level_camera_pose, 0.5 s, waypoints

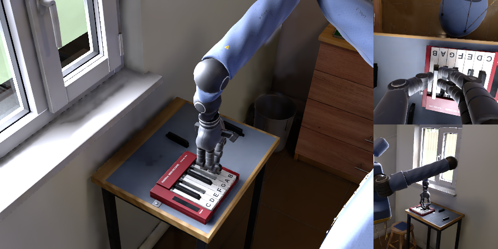R 106 1024 1021, 13 99 8, -49 13 -86, 6, tips 0 -15 176, 15 14 178, -15 13 178. Base. Camera 1098, 1 65 76, 100 -2 0
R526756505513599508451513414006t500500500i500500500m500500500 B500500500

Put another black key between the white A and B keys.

R526758505514598511451516414000t500509496i500493497m500493497
